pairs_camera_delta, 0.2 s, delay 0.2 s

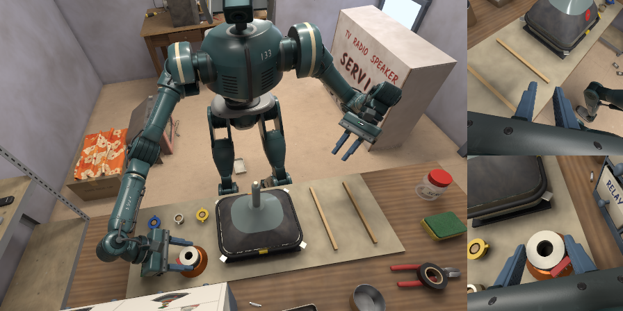R -132 291 690, 77 34 54, 12 76 -64, 57. L 335 -5 748, -49 82 30, -61 -57 55, 26. Base. Camera 760, -9 -64 -76

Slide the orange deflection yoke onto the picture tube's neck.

R: position x=+3 y=-41 z=-40 rotation rx=+0.4 ry=+2.5 rz=+3.1 grip=-12 | L: position x=+0 y=+0 z=+0 | base forward=+0 left=+0 turn_left=+0.0
